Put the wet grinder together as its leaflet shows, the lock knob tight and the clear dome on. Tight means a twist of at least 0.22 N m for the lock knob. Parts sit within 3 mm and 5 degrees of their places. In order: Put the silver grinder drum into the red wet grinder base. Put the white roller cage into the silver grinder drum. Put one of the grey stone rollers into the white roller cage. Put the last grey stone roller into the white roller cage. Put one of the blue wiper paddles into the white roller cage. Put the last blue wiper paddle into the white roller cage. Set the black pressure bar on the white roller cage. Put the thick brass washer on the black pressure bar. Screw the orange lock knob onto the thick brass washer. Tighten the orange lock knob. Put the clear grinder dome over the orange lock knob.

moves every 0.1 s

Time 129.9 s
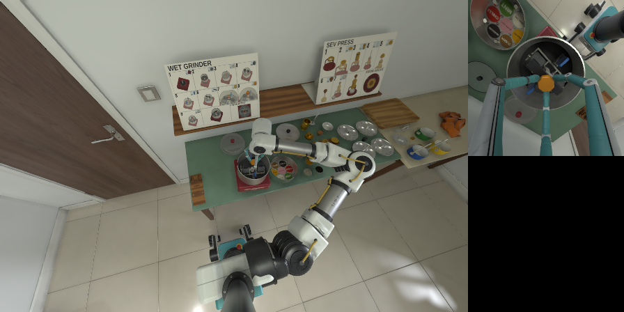C560 R528697356500600499405499468032t500478699i519512699m481512699e610628316

R499498499500571499500
R500498498500571500500e501495497
R500498498500571500500
R500498498500571500500e502494496
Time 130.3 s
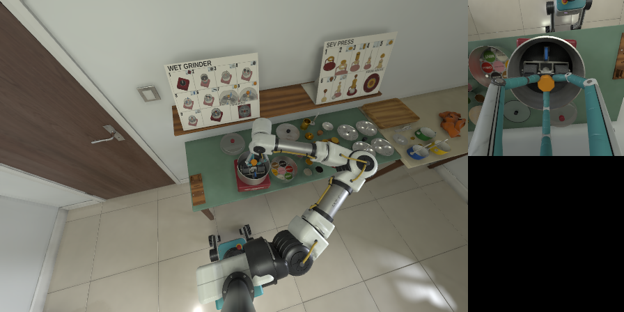C560 R528697356500600499412500547032t500478699i519511699m481512699e610626315

R500498499500571500500
R500498499500571500500e499492497
R500498499500571500500
R500498498500571500500t500516495i477488491m520486492
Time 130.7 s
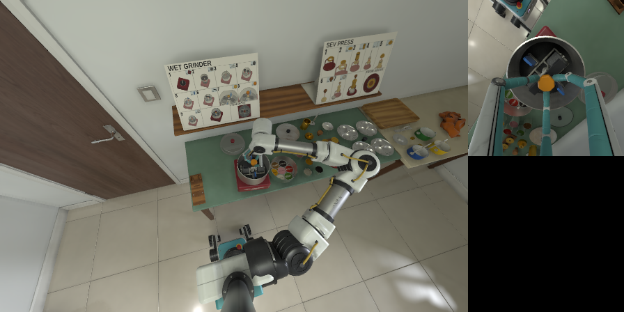C560 R528697357499600499474500596032t500478699i520511699m481512699e610623314

R500498498500571500500e500494497
R500498498500571500500
R500498499500571499500
R500498498500571500500e498491497
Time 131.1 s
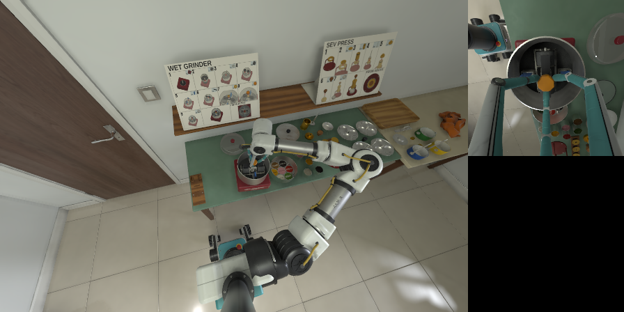C560 R528697357499600500552501585032t500478699i520511699m481512699e609621313

R500498499500571500500
R500498498500571500500
R500498498500558500500i477490492
R499498498500537500500
